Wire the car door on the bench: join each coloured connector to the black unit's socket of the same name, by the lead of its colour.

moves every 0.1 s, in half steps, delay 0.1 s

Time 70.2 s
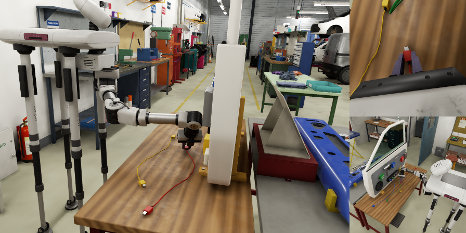C517 R520635560493580559599500512019e436589545

R498476506500532500500
R498478506500536500500
R499480504500540500500
R502480504500540500500
R505480504501540498500
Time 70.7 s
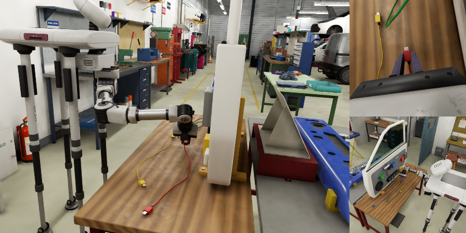C517 R520629561512580558598500481019e425589542

R506482505501540498500
R508482503500540500500
R510482503500540500500
R512480501500540500500e465482496
R513480500501540498500
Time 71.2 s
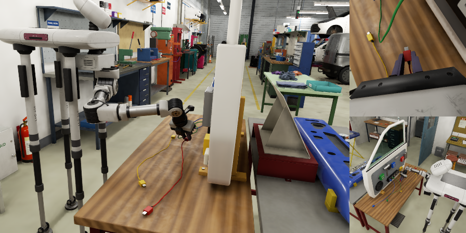C517 R522624562532580551585500447019e414588540

R513480500501540498500
R514480501500540500500
R516480499500540500500
R516480499500540500500
R514478498500540500500
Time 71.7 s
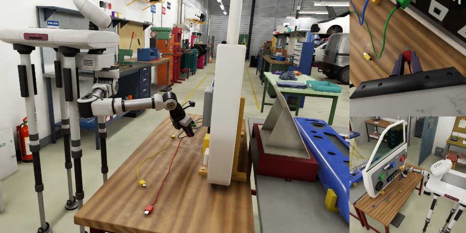C517 R526619562548580536560500420019e407582539

R514476498500540500500
R514476498500542500500
R514478498500542500500
R514478498501540498500
R514478498501540498500
